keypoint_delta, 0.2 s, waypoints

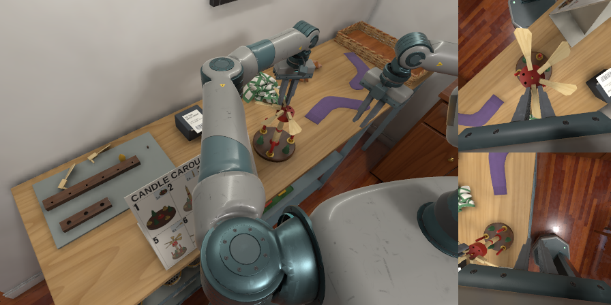R 490 589 595, -1 100 1, 60 1 -80, 19. L 267 657 743, 2 100 -2, -99 1 -15, 19. Base. Camera 885, 7 80 59, 100 -9 0

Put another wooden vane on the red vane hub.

R500500500500500500500500500 L490470497460499493539499507 B500500500
